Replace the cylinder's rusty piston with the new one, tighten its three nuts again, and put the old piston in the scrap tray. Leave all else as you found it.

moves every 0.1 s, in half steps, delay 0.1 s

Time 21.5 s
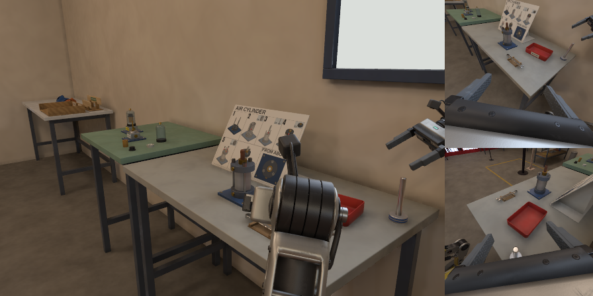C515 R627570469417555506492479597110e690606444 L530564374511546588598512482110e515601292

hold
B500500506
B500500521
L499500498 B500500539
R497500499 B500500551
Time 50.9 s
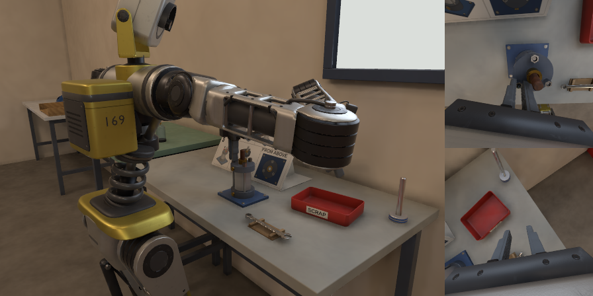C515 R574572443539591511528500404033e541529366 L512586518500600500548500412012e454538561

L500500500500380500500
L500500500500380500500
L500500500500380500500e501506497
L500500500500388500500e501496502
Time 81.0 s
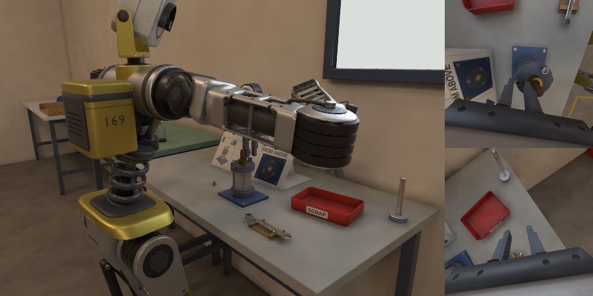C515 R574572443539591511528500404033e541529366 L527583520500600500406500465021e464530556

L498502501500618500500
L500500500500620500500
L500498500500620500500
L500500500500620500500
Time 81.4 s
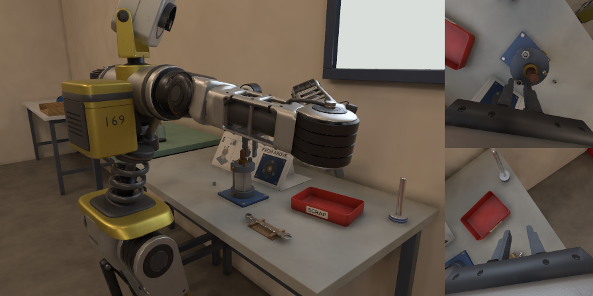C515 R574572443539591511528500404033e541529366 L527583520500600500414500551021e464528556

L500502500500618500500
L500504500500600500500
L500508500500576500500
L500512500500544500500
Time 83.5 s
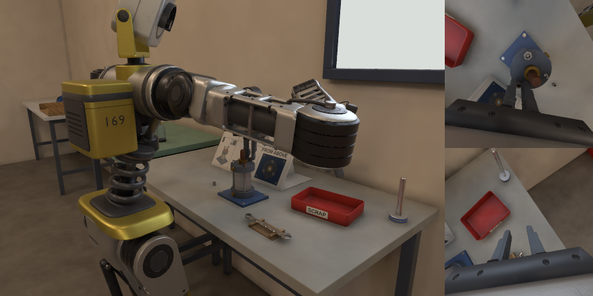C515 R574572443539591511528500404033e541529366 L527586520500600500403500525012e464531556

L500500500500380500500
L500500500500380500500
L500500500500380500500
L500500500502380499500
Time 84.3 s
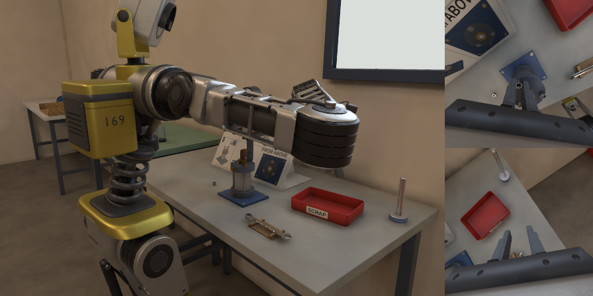C515 R574572443539591511528500404033e541529366 L527586520500600500486500401012e464535555

L500500500500380500500
L500500500500380500500e499522494
L499500498500380500500
L499500498500380500500
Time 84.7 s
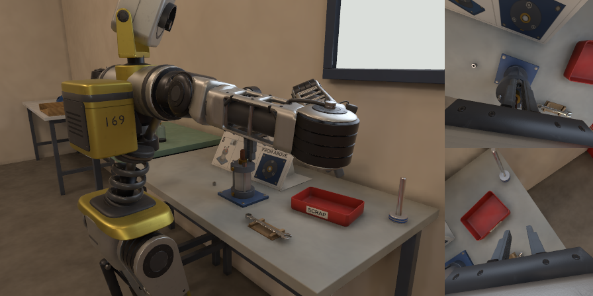C515 R574572443539591511528500404033e541529366 L527586520500600500569500428012e463538554

L499500498500382500500
L500500500500382500500
L500500500500394500500
L500500500500410500510
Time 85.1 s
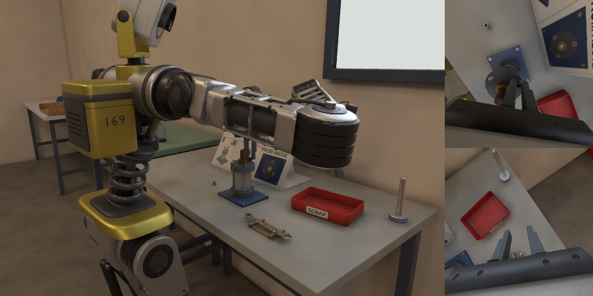C515 R574572443539591511528500404033e541529366 L527586520500600500598500519012e463542553

L500500500500444500505
L501500497500478500500
L500500496
hold
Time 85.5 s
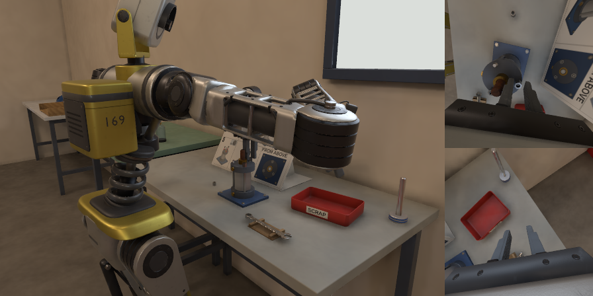C515 R574572443539591511528500404033e541529366 L527586520500600500581500559022e463544552

hold
hold
L500494500500508500500
L500488500500518500500
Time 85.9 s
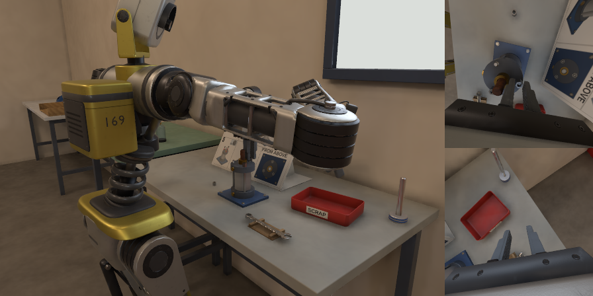C515 R574572443539591511528500404033e541529366 L527586520500600500580500559017e463544552

L500488500500552500500
L501492502500592500500
L501496502500614500500
L500498500498618501500
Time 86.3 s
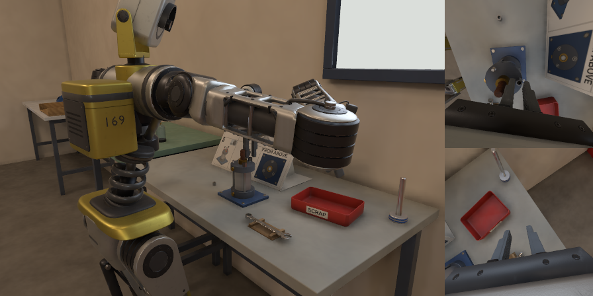C515 R574572443539591511528500404033e541529366 L527584520500600500597500524017e464541553

L498500501500620500500
L501500502500620500504
L500500500500620500500
L502498499500620500500
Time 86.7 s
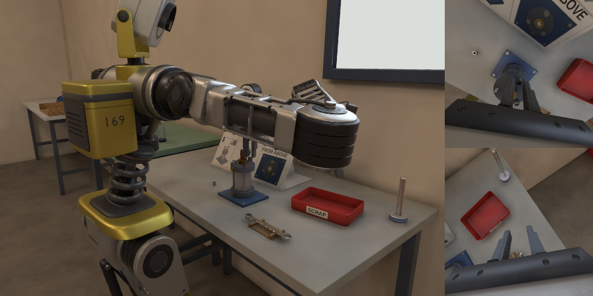C515 R574572443539591511528500404033e541529366 L527584520500600500580500440020e464537554

L500500500500620500500
L500500500500620500500
L498500501500620500500
L500500500500620500500
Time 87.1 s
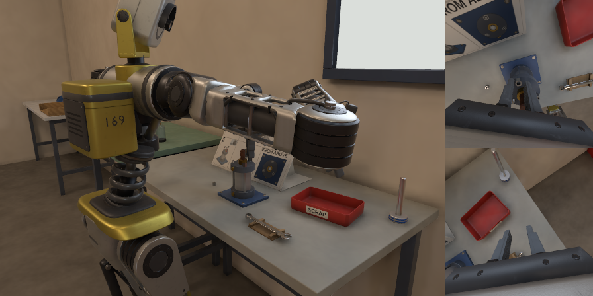C515 R574572443539591511528500404033e541529366 L527583520500600500514500401021e464534555

L500500500500620500500
L500500500498620501500
L500500500498620501500
L500500500500618500500
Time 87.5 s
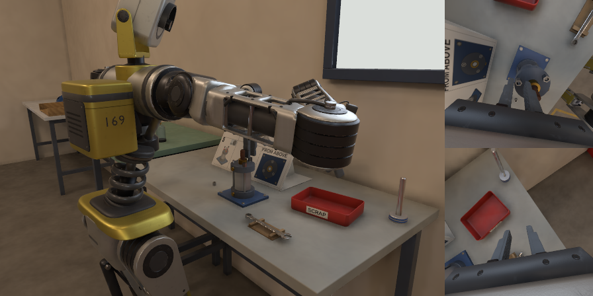C515 R574572443539591511528500404033e541529366 L527583520500600500423500436021e464531555

L500500500500620500500
L500500500500620500500
L500500500500620500500
L500500500500620500500
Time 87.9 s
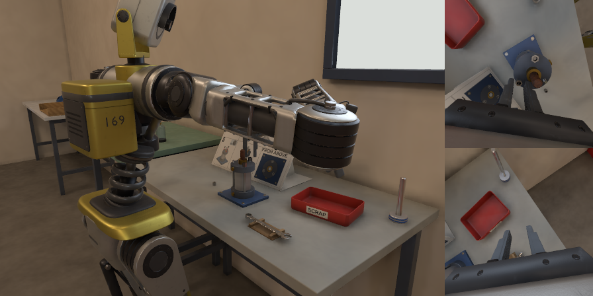C515 R574572443539591511528500404033e541529366 L527583520500600500400500509021e464529556

L500500500500620500500
L500500500500618500500
L500504500500600500500
L500508500500576500500
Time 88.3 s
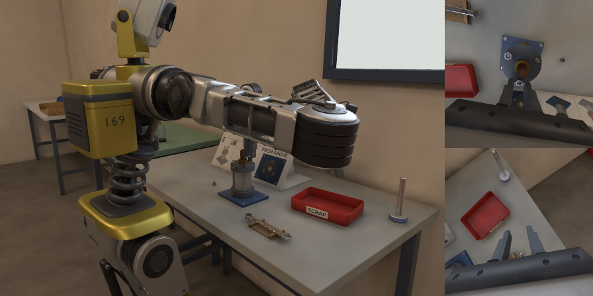C515 R574572443539591511528500404033e541529366 L527583520500600500445500583021e464527556

L500510500500544500500
L500512500500516500500
hold
hold
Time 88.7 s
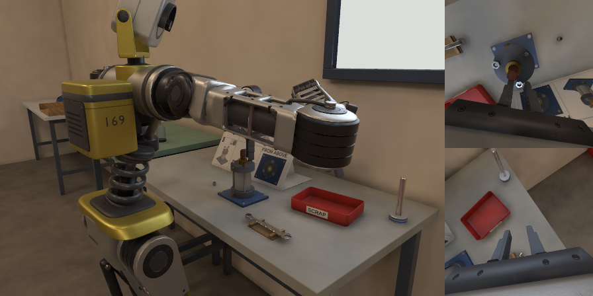C515 R574572443539591511528500404033e541529366 L527585520500600500489500599021e464528556

L500500500
hold
L500500500500500500479
hold
hold
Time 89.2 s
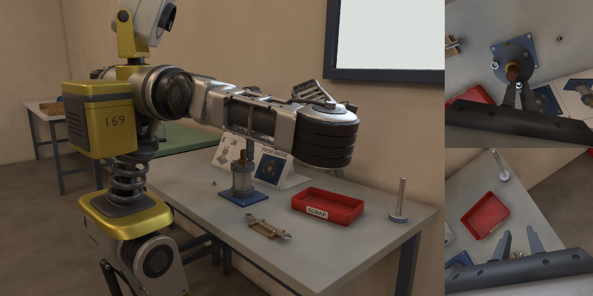C515 R574572443539591511528500404033e541529366 L527586520500600500489500599012e464528556

hold
L500500500500496500500
L500500500500460500500
L500500500500412500500e499514498
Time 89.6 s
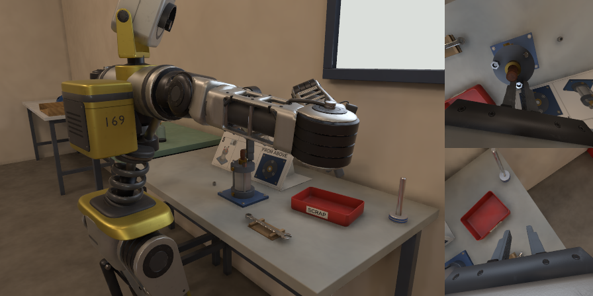C515 R574572443539591511528500404033e541529366 L527586520500600500484500599012e464528556

L500500500500386500500
L500500500500382500500
L500500500500382500500
L500500500500380500500
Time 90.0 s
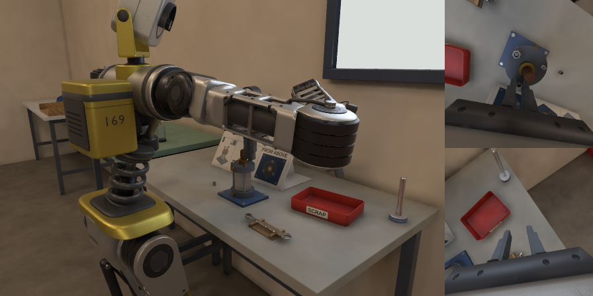C515 R574572443539591511528500404033e541529366 L527586520500600500417500556012e464530556

L500500500500380500500
L500500500500380500500
L500500500500380500500
L500500500500380500500
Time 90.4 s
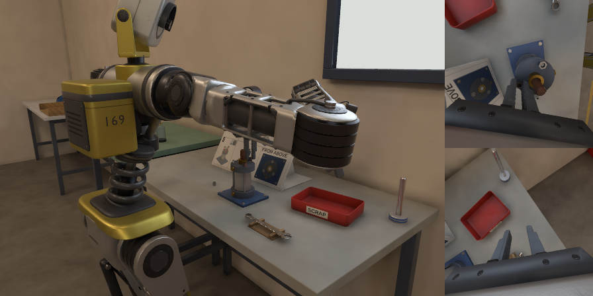C515 R574572443539591511528500404033e541529366 L527586520500600500405500469012e464532555

L500500500500380500500
L500500500500380500500
L500500500500380500500
L500500500502380499500
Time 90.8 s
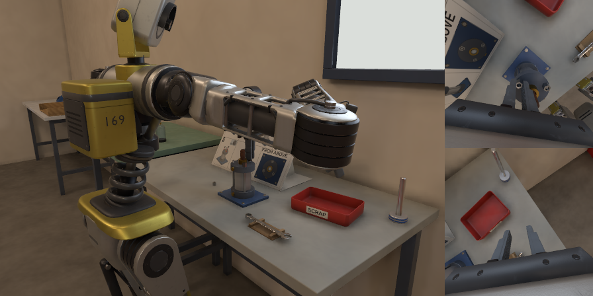C515 R574572443539591511528500404033e541529366 L527586520500600500465500406012e464534555

L500500500502380499500e498518496
L500500500500380500500
L500500500500380500500
L500500500500380500500
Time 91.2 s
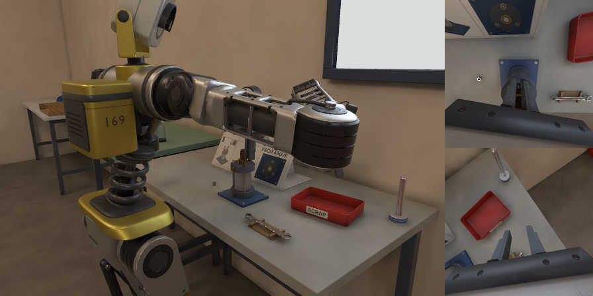C515 R574572443539591511528500404033e541529366 L527586520500600500551500414012e463538554

L500500500500380500500
L500500500500380500500
L500500500500380500500
L500500500500382500500
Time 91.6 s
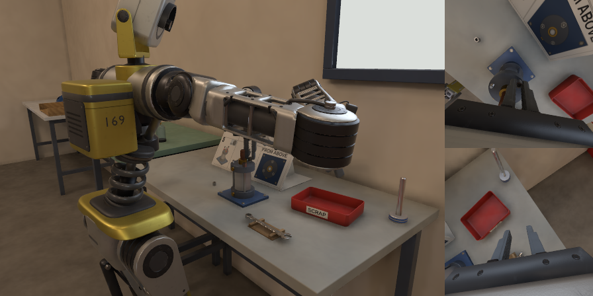C515 R574572443539591511528500404033e541529366 L527586520500600500597500475012e463541553

L500500500500394500500e500520491
L500500500500412500510
L500500500500444500505
hold
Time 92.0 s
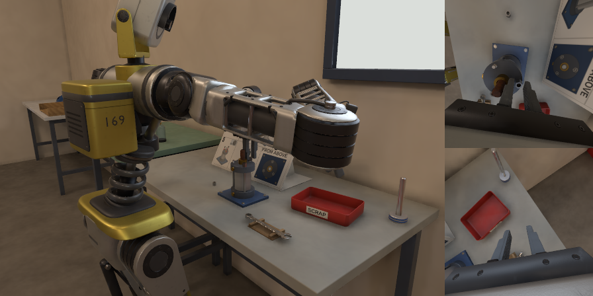C515 R574572443539591511528500404033e541529366 L527585520500600500583500556022e463545551

L501496497500502500500
L501490497500516500500
L500490500500552500500
L500492500500594500500e501464515
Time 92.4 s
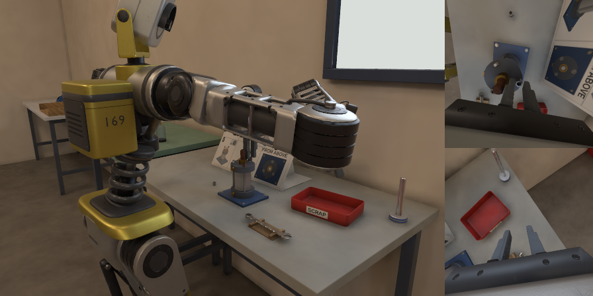C515 R574572443539591511528500404033e541529366 L527584520500600500586500551017e463544551

L500496500500614500500e501462515
L500498500500618500500
L498500501498620501500
L498500501500620500504
